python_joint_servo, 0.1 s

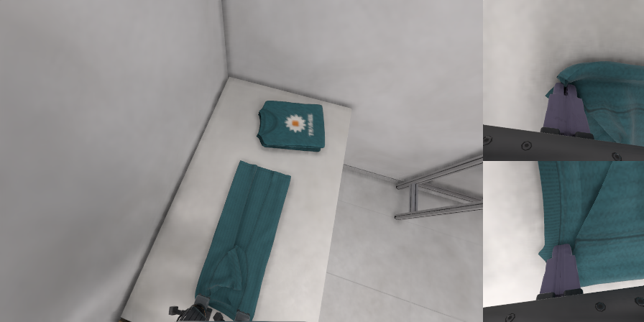R joints -46 -5 -45 73 41 -32 116, -85 7 15, 0 0 -100, 95 -31 0, 0. L joints -39 27 -51 92 23 -46 -71, -33 157 15, 0 0 -100, 95 -31 0, 3. Torso joints 697. Base. Head 0 69. Camera 216 0 1004, 36 0 -93, 0 -100 0
right.servo_j([-0.799, -0.094, -0.782, 1.268, 0.707, -0.551, 2.027])
right.gripper.move(0.000)
left.servo_j([-0.682, 0.465, -0.884, 1.601, 0.396, -0.795, -1.234])
left.gripper.move(0.003)
torso.move(0.697)
base.move(0.000, 0.000, 0.000)
head.move(0.001, 1.200)

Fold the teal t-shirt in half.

right.servo_j([-0.808, -0.088, -0.783, 1.289, 0.712, -0.557, 2.018])
right.gripper.move(0.004)
left.servo_j([-0.679, 0.462, -0.882, 1.595, 0.392, -0.792, -1.232])
left.gripper.move(0.000)
